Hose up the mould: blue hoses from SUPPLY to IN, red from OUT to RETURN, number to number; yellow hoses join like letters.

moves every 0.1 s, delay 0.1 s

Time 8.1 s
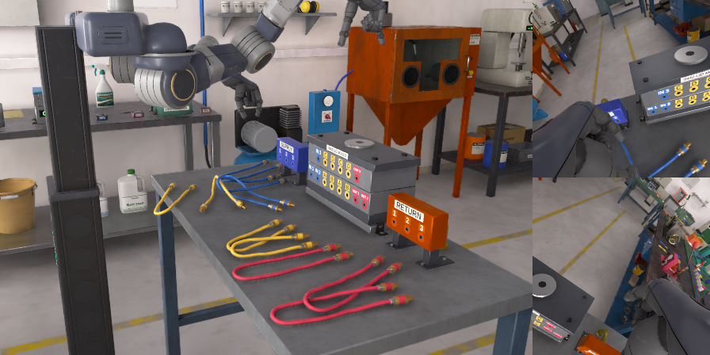C518 R558519579500600500592500540072t515488623i515606624m506543574r490540566l479539560e489524584 L487581654518596477422499438021t515479624i516430625m506457574r490460566l479461560e396557693

L518554483495493495500t501488498i501509498m500500498r500500498l500500498e504539484
L517553484495493494500t499504501i498491502m500500501r500500501l500500501e502540479
L517552484496493494500e501539477
L516549485496493495500e501535476
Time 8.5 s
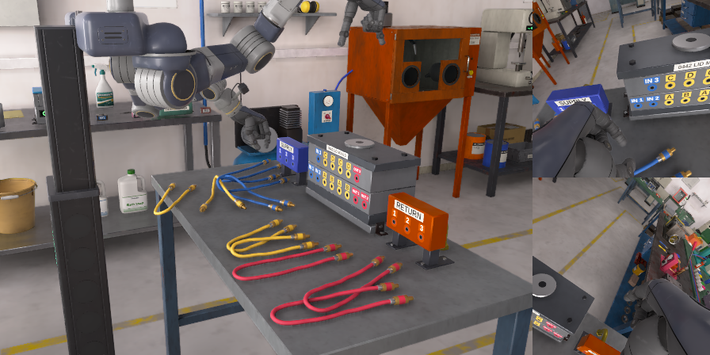C518 R558519579500600500592500540072t515488623i515606624m506543574r490540566l479539560e489524584 L496605646528592471429500430012t516472623i516434624m506457573r490460565l479461559e398575685

L515546486496494495500t500503501e501531476
L514543487496494495500e500528476
L512538489497494496500e501524477
L509528492498496497500
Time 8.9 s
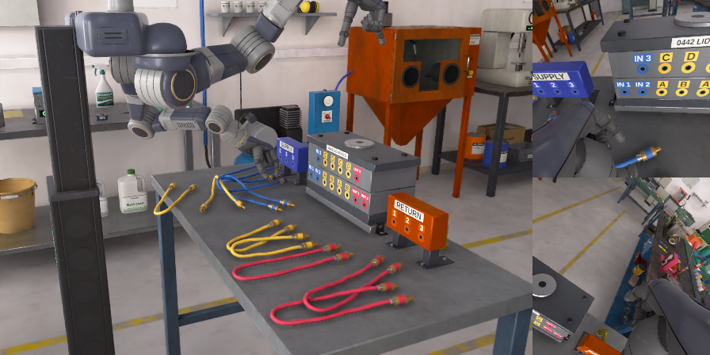C518 R558519579500600500592500540072t515488623i515606624m506543574r490540566l479539560e489524584 L503625640537587468435500424019t515477624i515429625m506457574r490459566l479461560e398589675

L506518494499498498500
L502508497
L500502499500499499500
hold
